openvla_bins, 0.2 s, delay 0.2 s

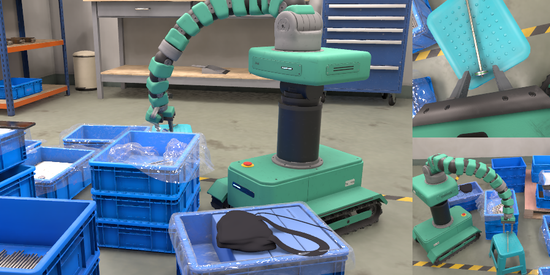R -186 -33 2036, 10 76 64, 97 6 -22, 51. Camera 812, 0 -96 -28

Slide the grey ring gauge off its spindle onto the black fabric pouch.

128 128 128 128 128 128 0
